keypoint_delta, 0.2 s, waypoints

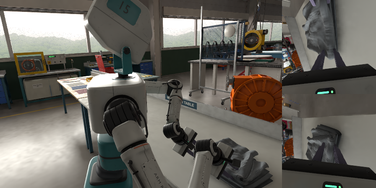R 368 546 664, 60 71 37, -60 70 -38, 36. L 270 547 820, 60 71 37, -60 70 -38, 36. Base. Camera 1417, -1 25 97, 100 5 0

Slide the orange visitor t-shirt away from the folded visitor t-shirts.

R488464492480531489470518483 L487464492471517483480530488 B500500500
